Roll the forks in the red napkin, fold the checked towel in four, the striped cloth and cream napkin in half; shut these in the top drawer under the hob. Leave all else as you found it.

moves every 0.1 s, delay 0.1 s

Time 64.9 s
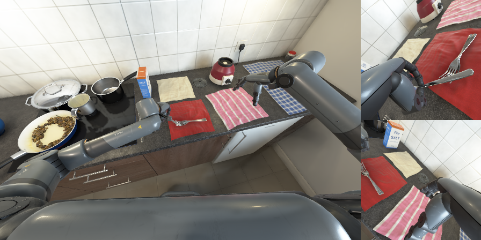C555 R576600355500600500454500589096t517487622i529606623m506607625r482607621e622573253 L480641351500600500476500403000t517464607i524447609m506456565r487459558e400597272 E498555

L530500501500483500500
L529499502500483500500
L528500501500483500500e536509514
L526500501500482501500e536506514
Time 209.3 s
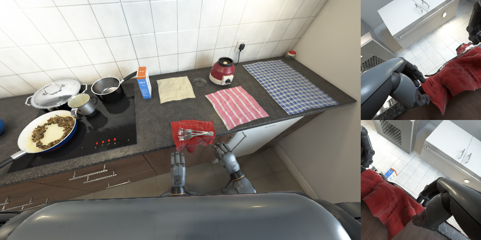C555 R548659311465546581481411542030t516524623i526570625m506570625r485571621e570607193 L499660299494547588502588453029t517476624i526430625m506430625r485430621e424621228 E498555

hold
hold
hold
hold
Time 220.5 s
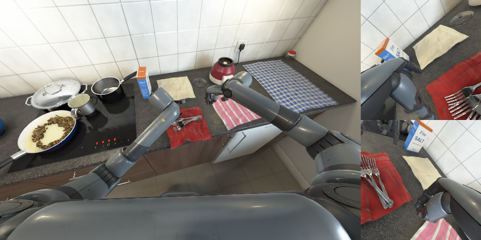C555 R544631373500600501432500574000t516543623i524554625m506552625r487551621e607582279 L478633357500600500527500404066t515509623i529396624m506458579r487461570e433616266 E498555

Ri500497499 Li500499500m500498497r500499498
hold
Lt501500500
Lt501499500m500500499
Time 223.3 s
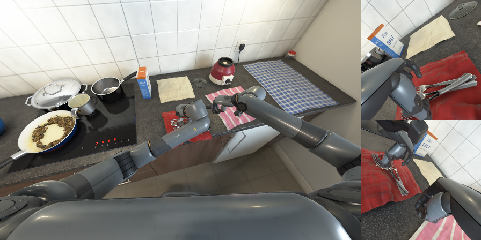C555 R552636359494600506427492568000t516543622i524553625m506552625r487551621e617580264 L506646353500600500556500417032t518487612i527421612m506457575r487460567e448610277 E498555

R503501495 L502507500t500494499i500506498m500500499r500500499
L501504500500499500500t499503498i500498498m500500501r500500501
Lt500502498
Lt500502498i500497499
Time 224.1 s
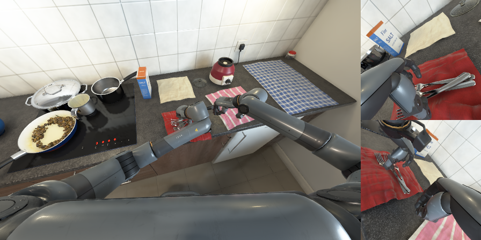C555 R553637357494600506426491567000t516543623i524553625m506552625r487551621e618579262 L506649353500600500558500418028t517484608i527423609m506456575r487460567e450610277 E498555

hold
hold
hold
L500503498
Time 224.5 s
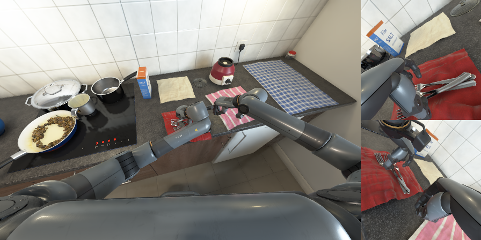C555 R553637357494600506426491567000t516543623i524553625m506552625r487551621e618579262 L506649353500600500558500418028t517484608i527423609m506456575r487460567e450610277 E498555

L501506497
L501507497
L501507498
L500508499
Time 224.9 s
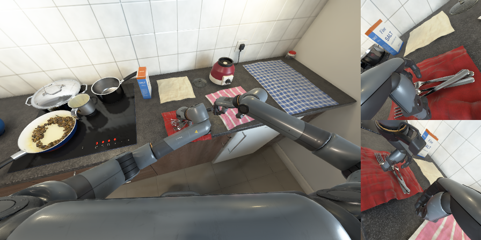C555 R553637357494600506426491567000t516543623i524553625m506552625r487551621e618579262 L506651352500600500558500418028t517484608i527423609m506456575r487460567e450611276 E498555

L500508499
L500508499
L500507500
L500504500
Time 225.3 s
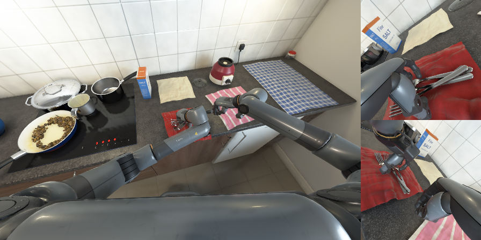C555 R553637357494600506426491567000t516543623i524553625m506552625r487551621e618579262 L506655352500600500558500418028t517484608i527423609m506456575r487460567e450612275 E498555

hold
hold
Lt500499500i500502500
Lt500498500m500500499r500500499
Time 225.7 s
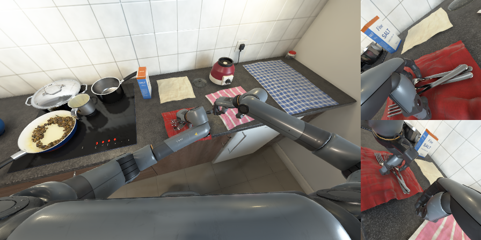C555 R553637357494600506426491567000t516543623i524553625m506552625r487551621e618579262 L507655352500600500558500418028t517484608i527423609m506456575r487460567e450612275 E498555

Lm500499500r500501500
Li500501500m500500499r500501500
Lt500496499i500503499m500500498r500500498
Li500504499m500500497r500500497
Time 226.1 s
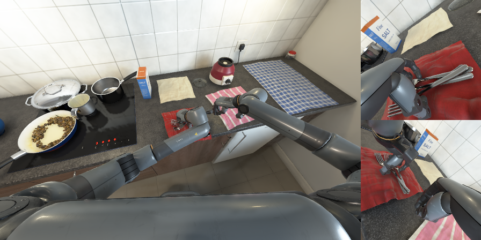C555 R553637357494600506426491567000t516543623i524553625m506552625r487551621e618579262 L507655352500600500558500418025t517482608i527425609m506456574r487460567e450612275 E498555

Li500503500m500500497r500500497
Lt500498500i500502500m500500497r500500497
L500501500t500498500i500502500m500500497r500500497
Lt500498500i500503500m500500497r500500497
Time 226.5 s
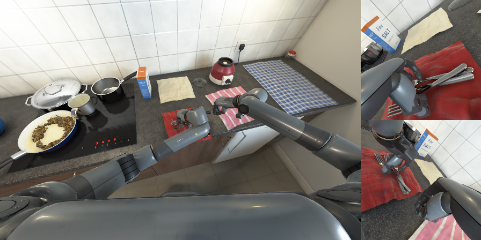C555 R553637357494600506426491567000t516543623i524553625m506552625r487551621e618579262 L507655352500600500558500418020t518479607i526428608m506456571r487460563e450612275 E498555

Lt500498500m500500497r500500497
Lt500500501i500499501m500500506r500500506
Lt499500500i500501500m500500506r500500506
Lt500499500m500500502r500499502
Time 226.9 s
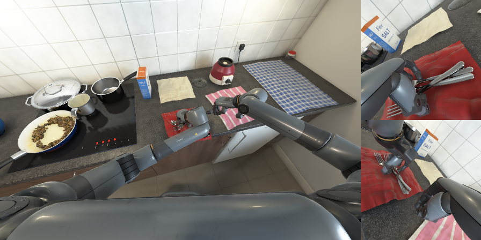C555 R553637357494600506426491567000t516543623i524553625m506552625r487551621e618579262 L507655352500600500558500418018t518477608i526429609m506456571r487461563e450612275 E498555

Lt500497499i500504499m500500497r500500497
Li500504499r500500497
Lt501497499m500500497r500500497
Lt500498500m500500497r500500497
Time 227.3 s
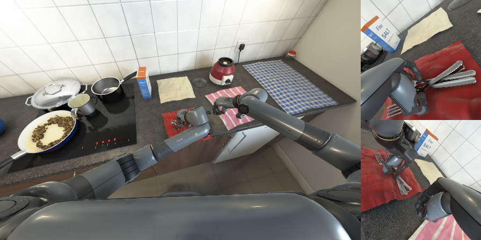C555 R553637357494600506426491567000t516543623i524553625m506552625r487551621e618579262 L507655352500600500558500418014t517475607i526433608m506456570r487460562e450612275 E498555

Lt500498500i500501500m500500497r500499498
Lt500498500i500502500m500500497r500499498
Lt500498500i500503500m500499498
Li500502500r500499499
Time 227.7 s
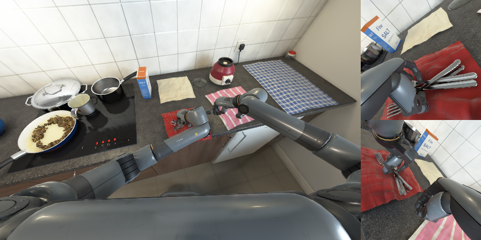C555 R553637357494600506426491567000t516543623i524553625m506552625r487551621e618579262 L507655352500600500558500418011t518473607i526434608m506456566r487459559e450612275 E498555

Lt500498500i500502500
hold
Lt500498500i500502500
Lt500497499i500502499
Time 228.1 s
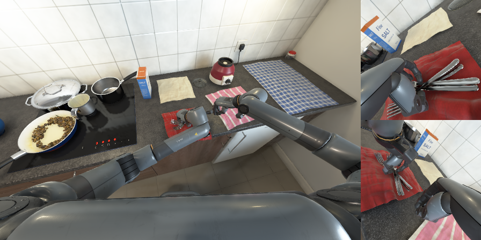C555 R553637357494600506426491567000t516543623i524553625m506552625r487551621e618579262 L507655352500600500558500418009t517472607i526436608m506455566r487458559e450612275 E498555

Li500502499
Li500502500r500499499
Lt500498500i500502500m500500499
hold
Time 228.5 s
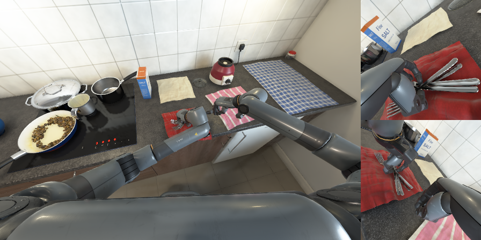C555 R553637357494600506426491567000t516543623i524553625m506552625r487551621e618579262 L507655352500600500558500418006t517469606i525438608m506455566r487458558e450612275 E498555

Lt500501501i500498501m500501508r500502508
Li500498502m500501509
Li500499501m500500508r500502507
Lt501497499i500503499m500500502r500500501
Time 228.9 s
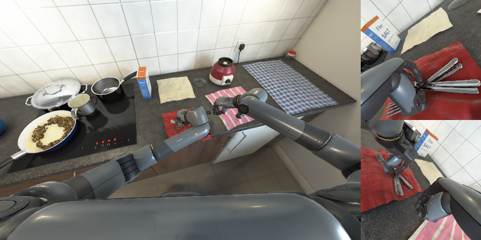C555 R553637357494600506426491567000t516543623i524553625m506552625r487551621e618579262 L507655352500600500558500418007t517470607i525437609m506456573r487460565e450612275 E498555

L500501500t501495499i500505498m500500497r500500497
Lr500500497
Li500503499m500500497r500500497
Lt500497499i500503499m500500497r500500497
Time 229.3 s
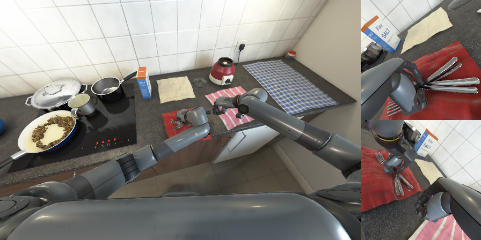C555 R553637357494600506426491567000t516543623i524553625m506552625r487551621e618579262 L507656352500600500558500418002t518467607i525440608m506456571r487460563e450612275 E498555

Lm500500497
Lt500497499i500503499m500500497r500500497
Li500503499m500500497r500499497
Lm500500497
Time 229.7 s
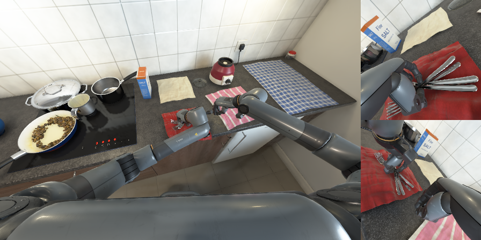C555 R553637357494600506426491567000t516543623i524553625m506552625r487551621e618579262 L507656352500600500558500418001t517466607i525441608m506456567r487460560e450612275 E498555

Lt501497499i500504499m500500497r500499498
Lm500499498r500499499
Lt501496499m500499498r500499499
Lr500499499
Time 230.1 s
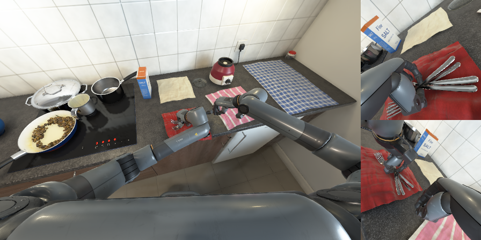C555 R553637357494600506426491567000t516543623i524553625m506552625r487551621e618579262 L507656352500600500558500418001t517466607i525441608m506456564r487458557e450612275 E498555

hold
hold
hold
hold
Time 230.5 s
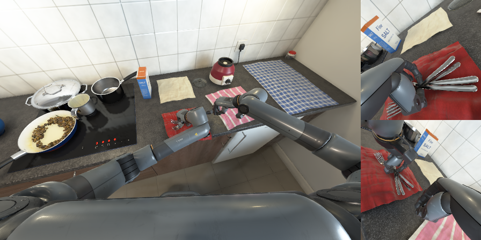C555 R553637357494600507426491567000t516543623i524553625m506552625r487551621e618579262 L507656352500600500558500418001t517466607i525441608m506455563r486457556e450612275 E498555

hold
hold
hold
hold
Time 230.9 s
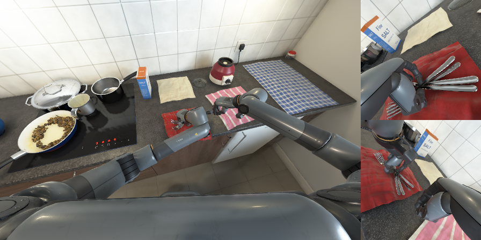C555 R553637357494600506426491567000t516543623i524553625m506552625r487551621e618579262 L507656352500600500558500418001t517466607i525441608m506455563r486457556e450612275 E498555

hold
hold
hold
hold
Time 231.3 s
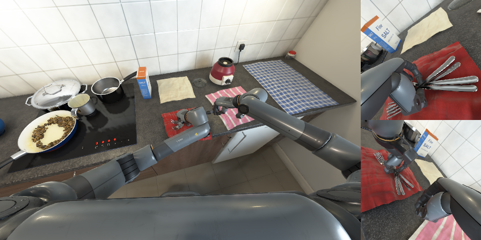C555 R553637357494600506426491567000t516543623i524553625m506552625r487551621e618579262 L507656352500600500558500418001t517466607i525441608m506455563r486457556e450612275 E498555

hold
hold
hold
hold
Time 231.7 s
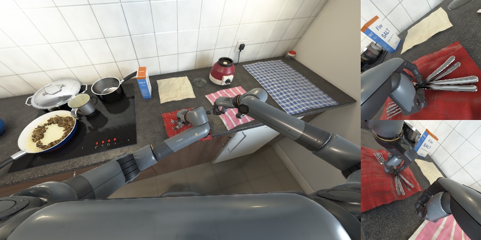C555 R553637357494600507426491567000t516543623i524553625m506552625r487551621e618579262 L507656352500600500558500418001t517466607i525441608m506455563r486457556e450612275 E498555

hold
hold
hold
hold
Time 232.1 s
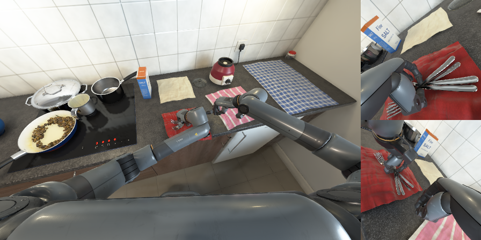C555 R553637357494600506426491567000t516543623i524553625m506552625r487551621e618579262 L507656352500600500558500418001t517466607i525441608m506455563r486457556e450612275 E498555

hold
hold
hold
hold
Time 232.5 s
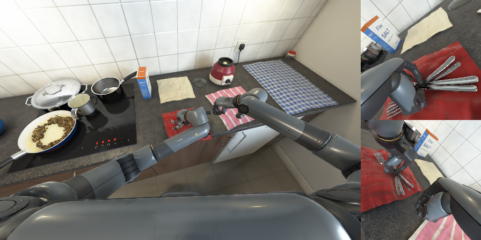C555 R553637357494600506426491567000t516543623i524553625m506552625r487551621e618579262 L507656352500600500558500418001t517466607i525441608m506455563r486457556e450612275 E498555

hold
hold
hold
hold
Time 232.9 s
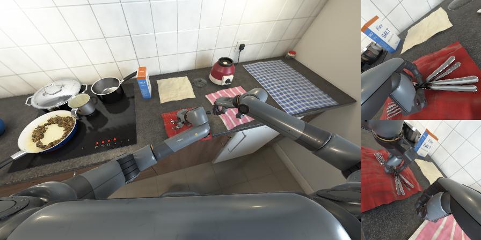C555 R553637357494600506426491567000t516543623i524553625m506552625r487551621e618579262 L507656352500600500558500418001t517466607i525441608m506455563r486457556e450612275 E498555

hold
hold
hold
hold
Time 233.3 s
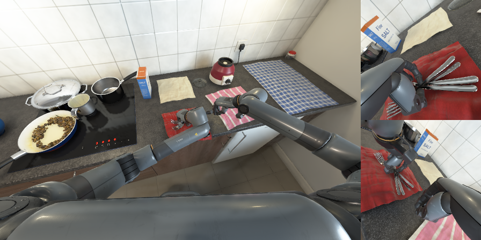C555 R553637357494600506426491567000t516543623i524553625m506552625r487551621e618579262 L507656352500600500558500418001t517466607i525441608m506455563r486457556e450612275 E498555

hold
hold
hold
hold
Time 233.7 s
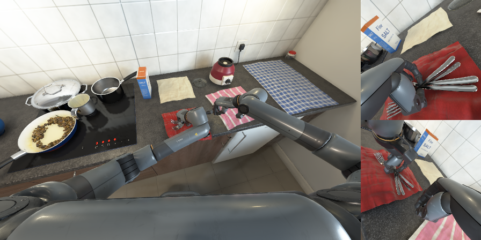C555 R553637357494600506426491567000t516543623i524553625m506552625r487551621e618579262 L507656352500600500558500418001t517466607i525441608m506455563r486457556e450612275 E498555

hold
hold
hold
hold
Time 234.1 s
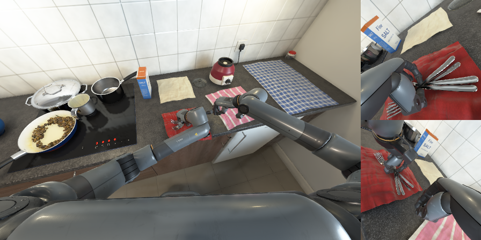C555 R553637357494600506426491567000t516543623i524553625m506552625r487551621e618579262 L507656352500600500558500418001t517466607i525441608m506455563r486457556e450612275 E498555

L499498500
L499495500
L500494500i500504498
L500494500
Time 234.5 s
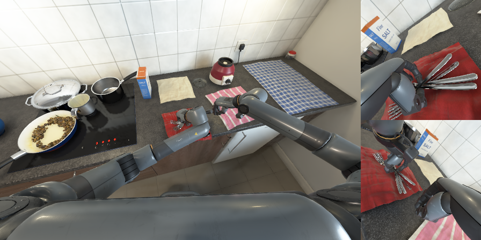C555 R553637357494600506426491567000t516543623i524553625m506552625r487551621e618579262 L506655352500600500558500418001t517466607i525441609m506455563r486457556e450612275 E498555

L500494499
L500494499
L500495500
L500495500e498498504
